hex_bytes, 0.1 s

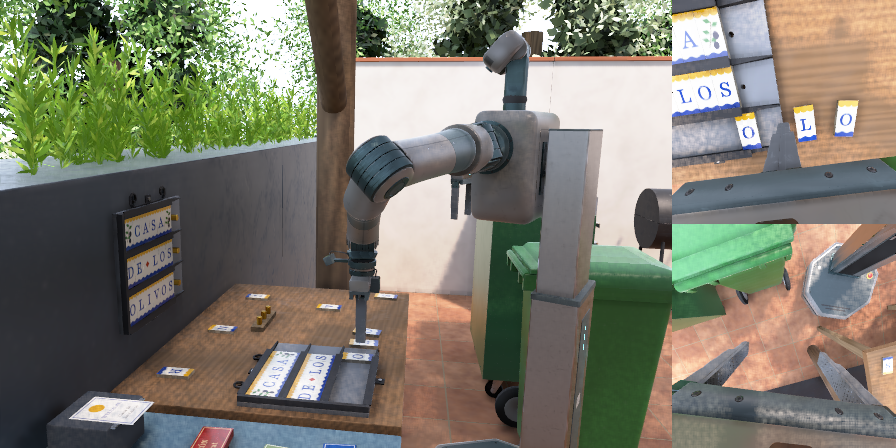R 483 331 2051, 0 100 0, -56 0 -83, 128. L 69 527 1297, 0 100 0, 15 0 99, 0. Base. Camera 1367, 0 18 98, 100 -1 0

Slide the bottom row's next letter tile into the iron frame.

800800800800800800000800800800800800800FFF800800800
